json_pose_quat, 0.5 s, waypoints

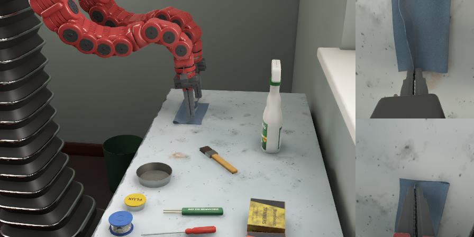R 598 -85 919, 12 -1 -99, -99 0 -12, 2. L 602 90 920, 12 -1 -99, -99 0 -12, 2. Camera 801 -1465 1526, -16 90 -41, 99 17 -2
{"right": {"position": [0.598, -0.085, 0.919], "rotation": [0.038, -0.707, 0.705, -0.045], "gripper": 0.002}, "left": {"position": [0.602, 0.090, 0.920], "rotation": [0.039, -0.706, 0.706, -0.045], "gripper": 0.002}}

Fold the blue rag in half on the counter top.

{"right": {"position": [0.620, -0.086, 0.898], "rotation": [0.010, -0.708, 0.706, -0.014], "gripper": 0.016}, "left": {"position": [0.624, 0.091, 0.899], "rotation": [0.012, -0.707, 0.707, -0.015], "gripper": 0.016}}
